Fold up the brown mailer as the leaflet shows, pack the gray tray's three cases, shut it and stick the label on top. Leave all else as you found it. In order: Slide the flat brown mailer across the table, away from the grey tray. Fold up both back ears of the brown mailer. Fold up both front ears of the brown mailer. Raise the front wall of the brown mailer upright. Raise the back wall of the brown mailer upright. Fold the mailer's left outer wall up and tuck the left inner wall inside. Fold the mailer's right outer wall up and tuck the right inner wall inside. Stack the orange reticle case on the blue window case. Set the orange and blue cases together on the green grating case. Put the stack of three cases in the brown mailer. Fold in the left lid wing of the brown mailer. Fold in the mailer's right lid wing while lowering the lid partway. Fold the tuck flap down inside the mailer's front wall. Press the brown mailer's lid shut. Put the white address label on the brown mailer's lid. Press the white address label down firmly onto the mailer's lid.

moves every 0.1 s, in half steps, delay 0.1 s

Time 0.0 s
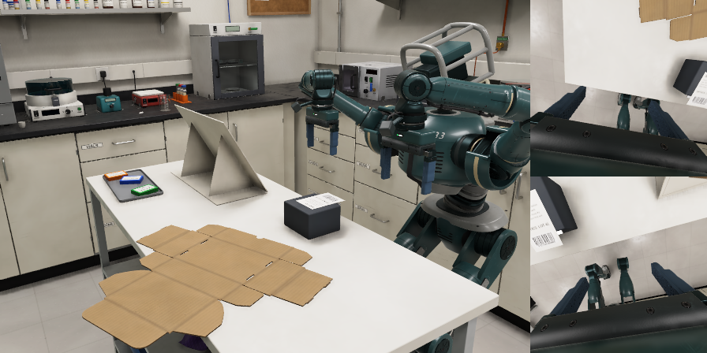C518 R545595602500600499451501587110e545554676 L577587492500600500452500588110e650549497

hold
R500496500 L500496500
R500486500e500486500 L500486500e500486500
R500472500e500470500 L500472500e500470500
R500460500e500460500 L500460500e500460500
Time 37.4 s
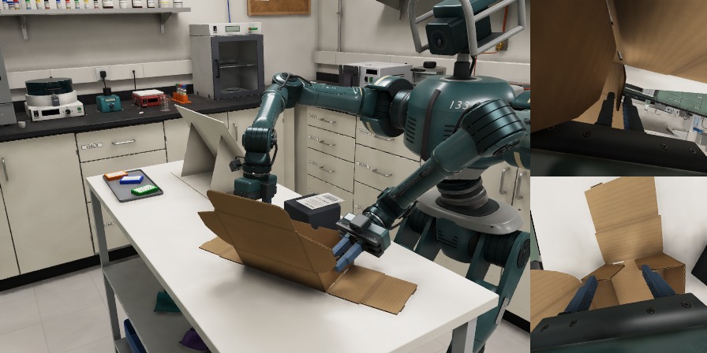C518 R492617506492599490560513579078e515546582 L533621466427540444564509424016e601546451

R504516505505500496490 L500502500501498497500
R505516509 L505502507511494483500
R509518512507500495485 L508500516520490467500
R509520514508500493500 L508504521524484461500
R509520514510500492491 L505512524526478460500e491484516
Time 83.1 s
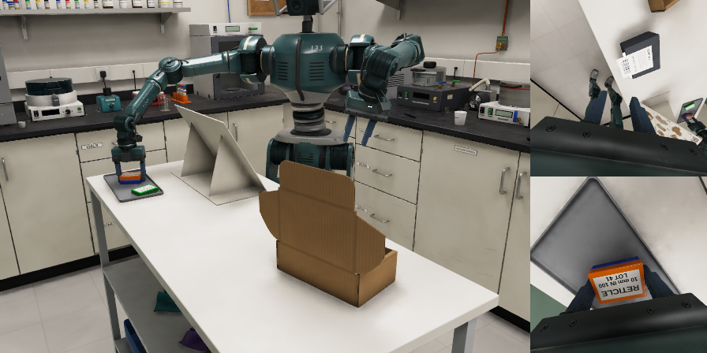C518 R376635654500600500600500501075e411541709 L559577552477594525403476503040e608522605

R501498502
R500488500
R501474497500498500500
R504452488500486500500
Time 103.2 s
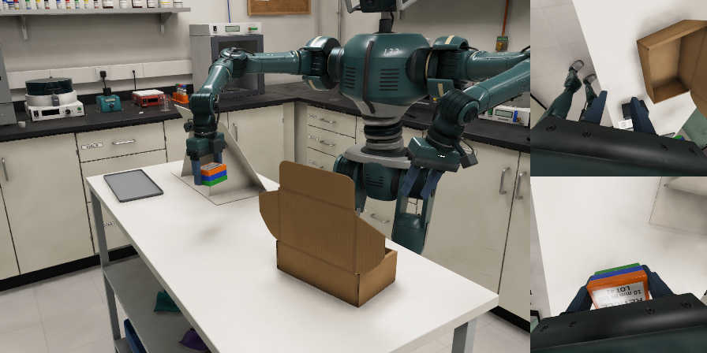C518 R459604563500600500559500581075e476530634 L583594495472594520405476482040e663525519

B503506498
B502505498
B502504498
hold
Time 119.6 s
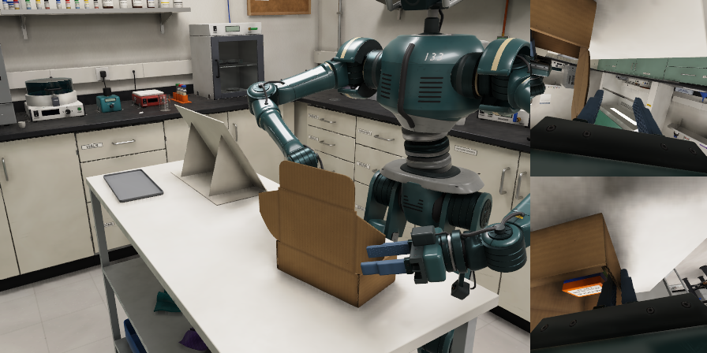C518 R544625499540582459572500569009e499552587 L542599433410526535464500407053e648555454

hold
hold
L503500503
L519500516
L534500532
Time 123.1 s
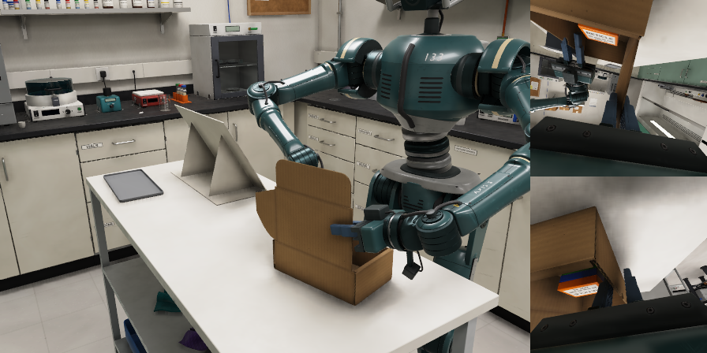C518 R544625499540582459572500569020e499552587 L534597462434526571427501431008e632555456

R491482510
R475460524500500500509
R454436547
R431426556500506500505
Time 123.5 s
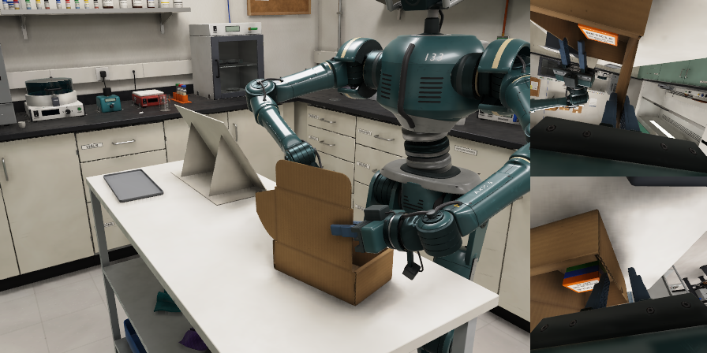C518 R542621501539582459572500569037e498549591 L534597462434526570427501431008e632555456

R416432549499516498500
R400440536499526498505e490464574
R389450523500534500500e495464560
R382456515500538500503
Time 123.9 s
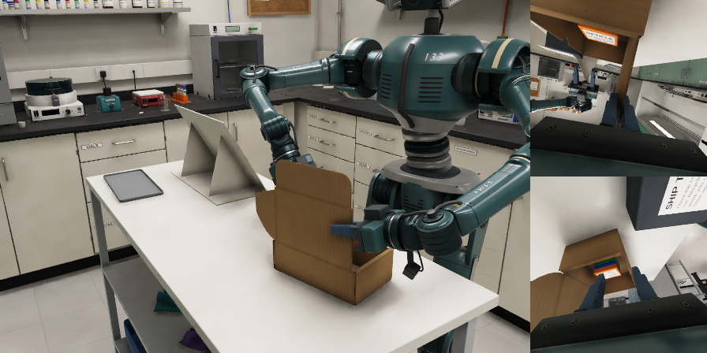C518 R524606512535582454580500560047e493541609 L534597462434526570427501431008e632555456

R380460511497538499500
R384470493492532497500
R390488463485520495500
R399506437480510493500
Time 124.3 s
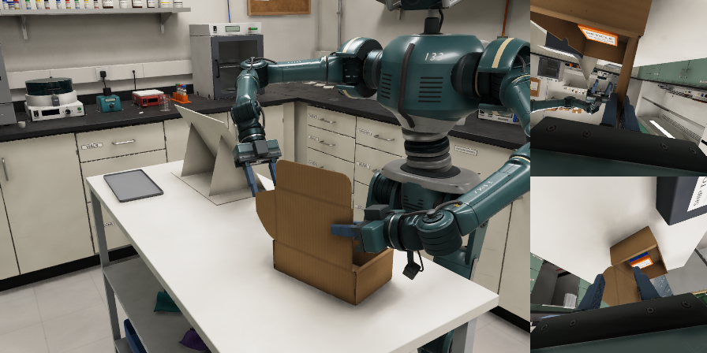C518 R497597513522579444593500537050e493538617 L534597462434526570427500431008e632554456

R405516425476504492500
R436516428478502493500
R488508445483502496500
R528502455489500498500
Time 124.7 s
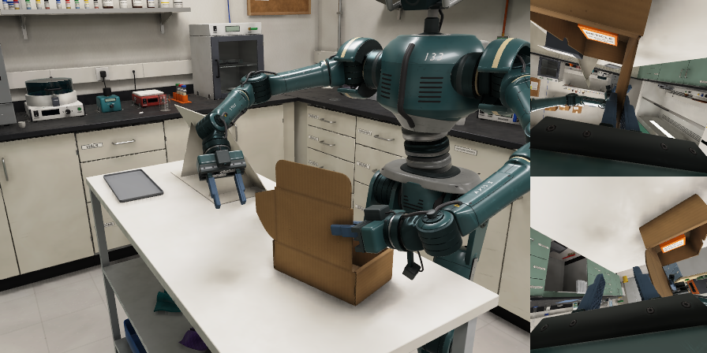C518 R478598499524568431595499532050e495548605 L534597462434526570427501431008e632554456

R545500460
R539500468
R522500483
hold
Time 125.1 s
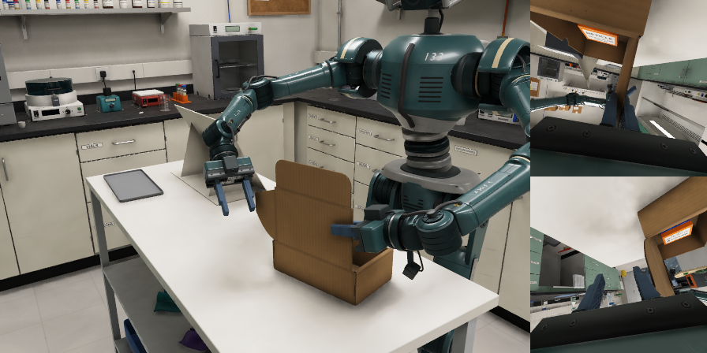C518 R485599490525564428595499532050e496550600 L534597462434526570427500431008e632554456

hold
R491500499500498500500
R487498500500496500500
R508500516500496500500
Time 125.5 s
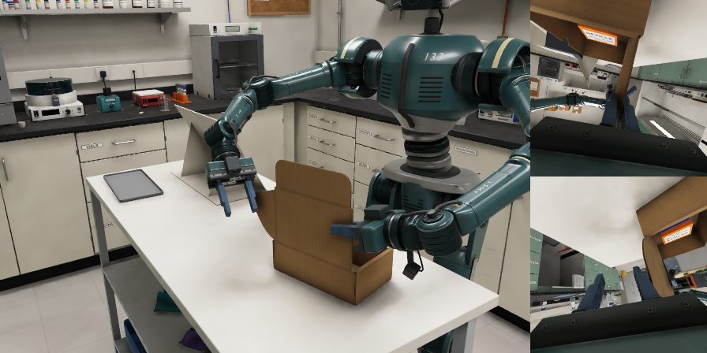C518 R485599490525564428595500533050e496550599 L534597462434526570427500431008e632554456

R532500533
R538500537e492484546
R537498529500498500503
R536496516500490500503
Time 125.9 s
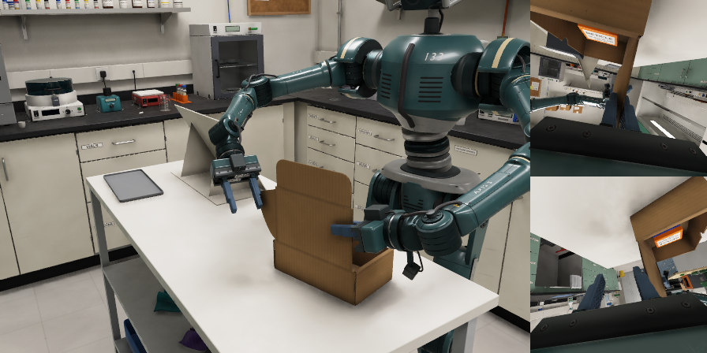C518 R490599495526564428594500534050e495548606 L534597463434526571427500432008e632555456

R537492507500480500500
R540490500502470499500
R543486490501464497500 L499502496499494498500
R545484483499462498500
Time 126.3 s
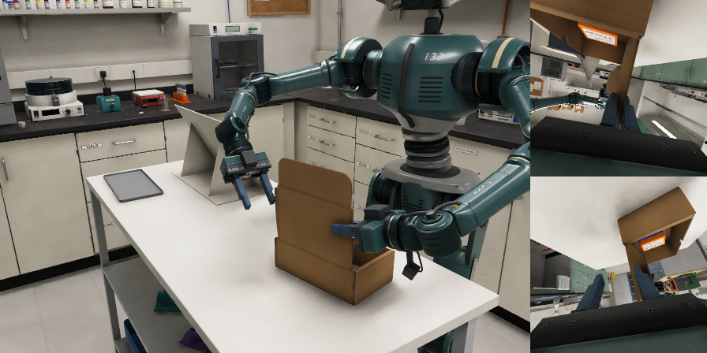C518 R497597497535565432589500546052e495548606 L534597463435525572426500433008e632555456

R545484477497464499500
R537486473498470501500
R525488476497480503500 L498502501496496501500
R519496493489490511500 L506498511487498511500
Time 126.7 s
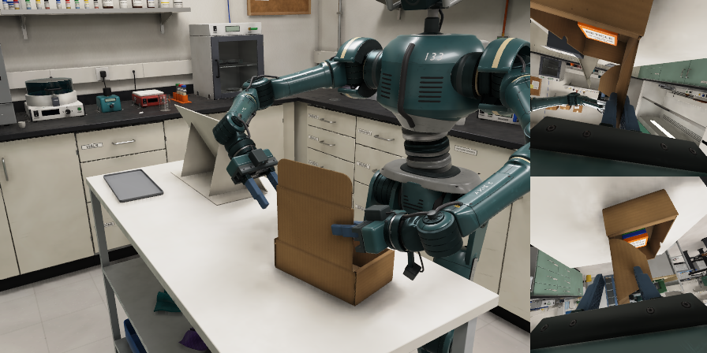C518 R506595493551565443574501568053e496550596 L534597462434525571427501431008e632555456

R521506511481496518500 L516498520476500522500
R524512523475500524500 L522502524471502530500
R527518526472500528500 L523510526468502534500
R526522524472500528500 L523516526464500535500
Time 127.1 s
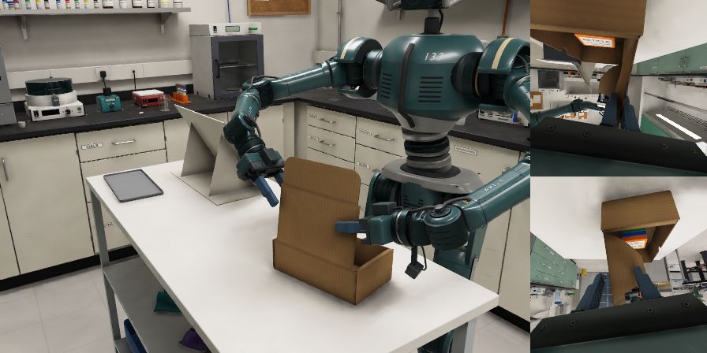C518 R511595494546564438569519570053e495550603 L537597465429525566429480432008e641555454

R523524521471500526500 L523518526464500535500e548514501
R520526520473500525500e502508544 L521520522466502534500
R520528518475500524500e503506535 L519522521467502532500
R515524511476500522500e504508526 L515522518470502528500
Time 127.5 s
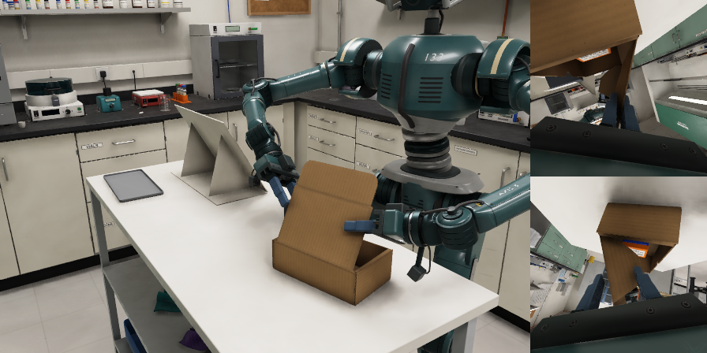C518 R516601500533557425562547563053e495553614 L542601470423523559440445442008e652559455

R511522513479500519500 L513520512475502524500
R502504523487500511500 L507512508484502515500
R494486530
R491482533
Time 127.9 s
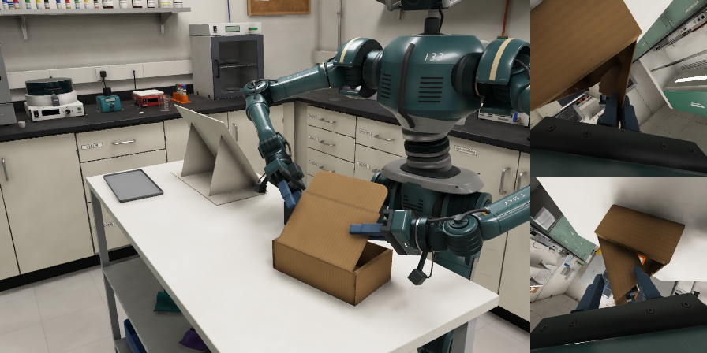C518 R518605504525549417554564554053e496554620 L545604473419519556451426454008e657563457

R490476531502500499503 L500502500500500500500
R498440529509502496500
R504404522521504492500
R503410501537508486500
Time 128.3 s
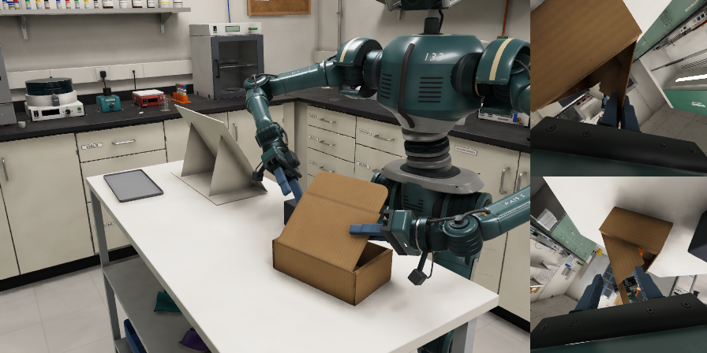C518 R517597511525551418555562556056e496549628 L545604473419519556451426454008e657564457

R503432480552510480504
R514444458559512480500e484436395
R529452446553512482500e496438375
R555472430534506489500e507458378
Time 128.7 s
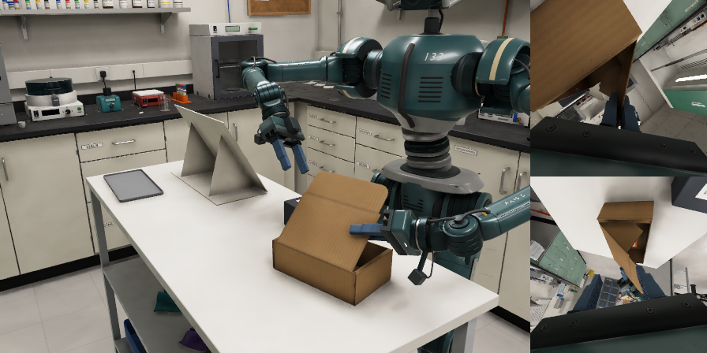C518 R519580507528573438566532568060e493535615 L545604473419519556451426454008e657563457

R576498418513502495500e516482385
R585522413e524496393
R579534421500500500500
R546526453
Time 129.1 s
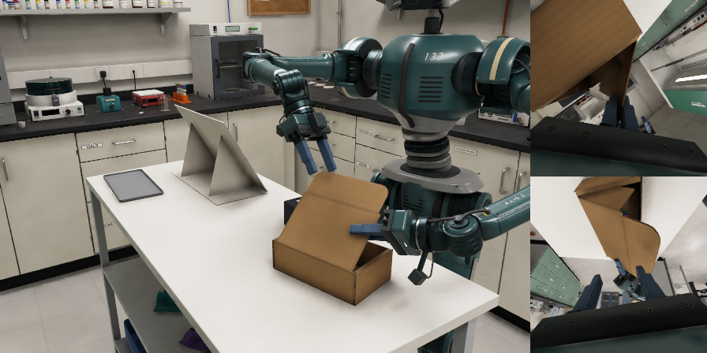C518 R534578490531581450569517570060e497529590 L545604473419519556451426454008e657564457

R513510484
hold
hold
hold
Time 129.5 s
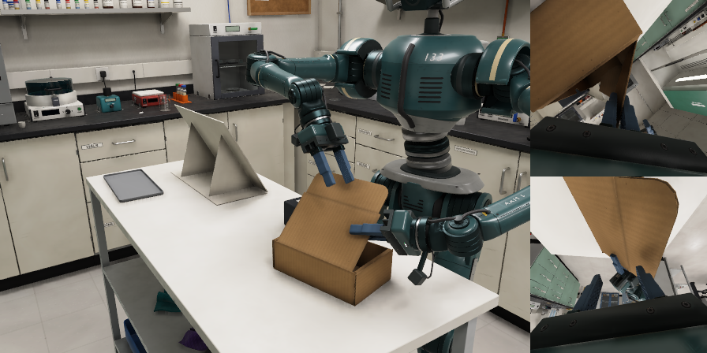C518 R540581484531581450569517570060e499530582 L545604473419519556451426454008e657564457

R500500500
R504508505
R510522515
R514534520500500500505
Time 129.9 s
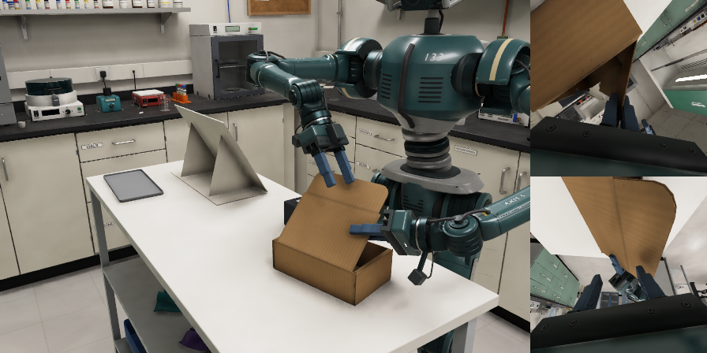C518 R541583485531581450569517570060e499531583 L545604473419519556451426454008e657564457

R515536518
R514540514498500501507
R510544509497498503500 L497496497
R504546505494498507506
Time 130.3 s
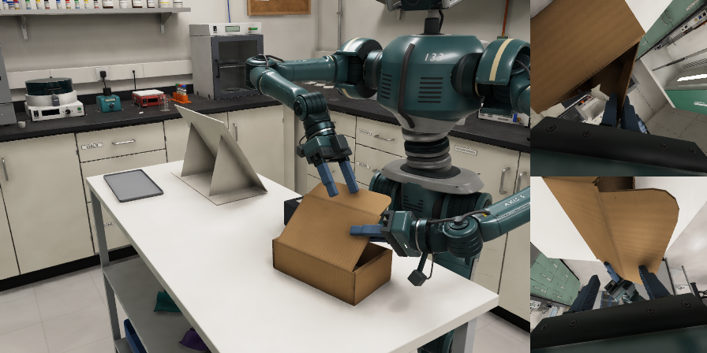C518 R544590488530580448570519569069e498533585 L545605474420520556451425456008e657564457

R497544499492500512500
R494542496489500515500
R491536493486498518500
R488530490484498519500
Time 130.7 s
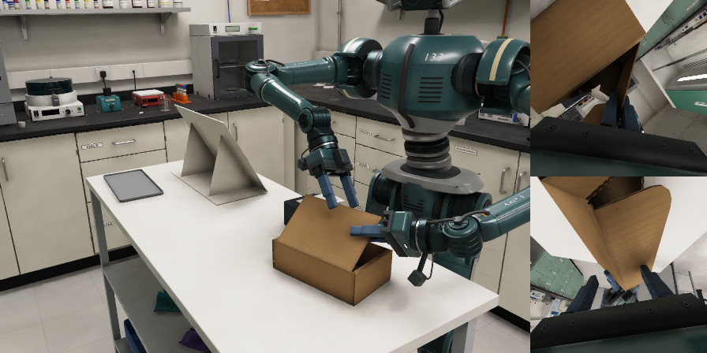C518 R543598487523578441567531567074e498536585 L545605473420520556451425456008e657564457

R487524488485500516500e501510497
R488518490488500513500e503514497
R487508488491500510497e502516499
R490508491494500507500e500508500
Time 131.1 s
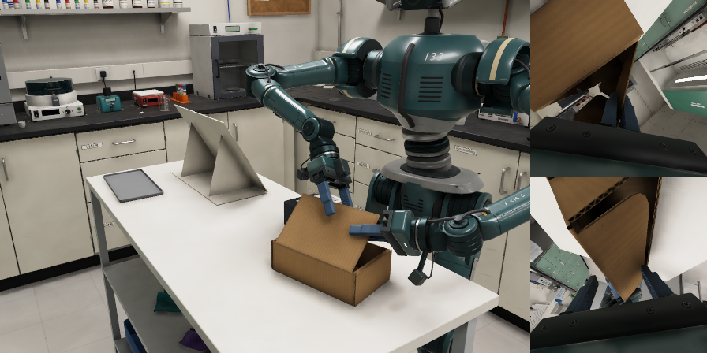C518 R541601485516574434563544564075e498539585 L544604473419520555451426454008e657563457

R493506494
hold
hold
hold
hold
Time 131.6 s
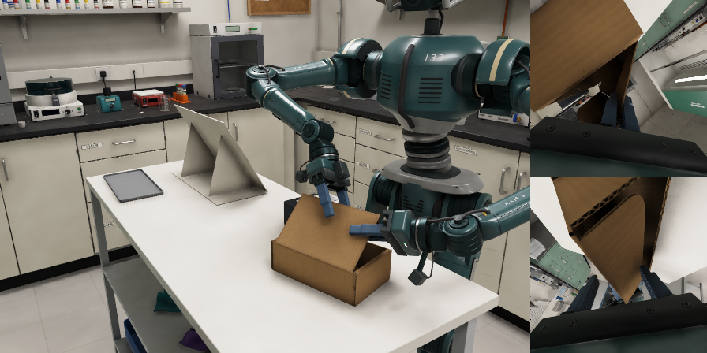C518 R540602484515573433562546563072e498540585 L544605473419520555451426454008e657564457

hold
R496516500495500504500 L505508509489502511500
R496530501494498507500 L509518512480502520500e516536520
R500532504 L511522513479502523500e518546525
R501526504 L509520512480504520500e515548529
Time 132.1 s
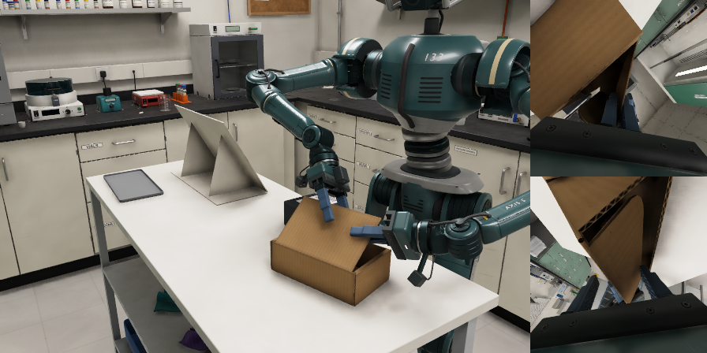C518 R540606485514571431560549563073e498543585 L545607474417517553459417462008e659567459

R502520506 L508520510481504518500e515556535
R504514505 L505520509483502517500e512558538
L507516506489502511500e506540528
hold
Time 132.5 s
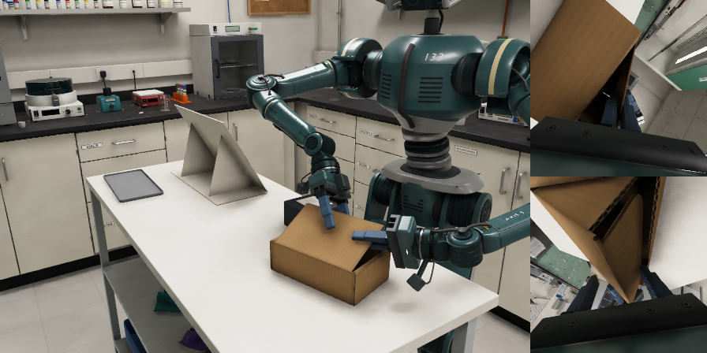C518 R541611486513572432560549563073e499547586 L546610475415513551470408473008e662578466

L503506503
hold
R500498500
R508498510
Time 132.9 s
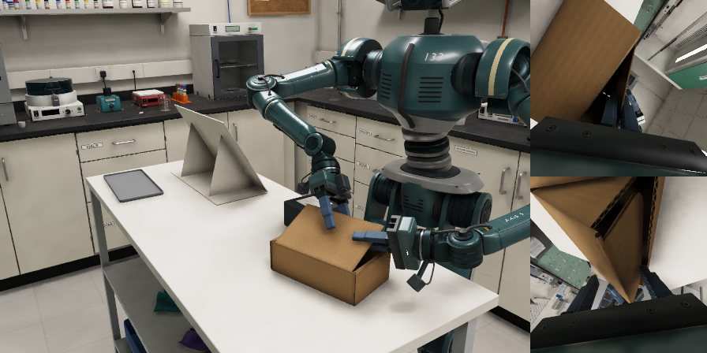C518 R541611486513572431560549563073e499547586 L546610475415513551470408473008e662580467

R516500520500498500500
R517502522
R516504520501498497500 L501504502500500500510
R509502512 L501502502
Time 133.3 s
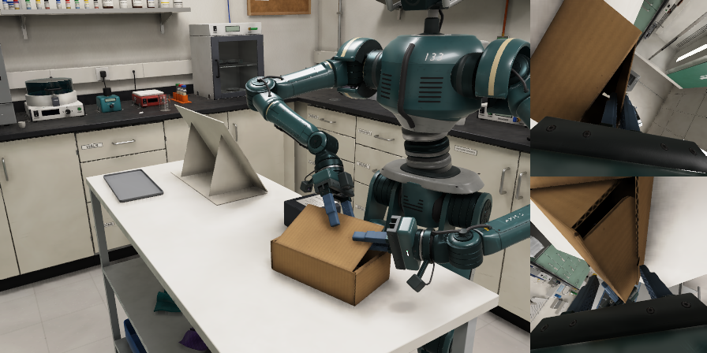C518 R544611490514572432560549564072e498548588 L547610475415513552470408474008e662580467

L501500502e501506504
R503502501 L500496500e500508506
L503494497e502506506
L518494487e515502505
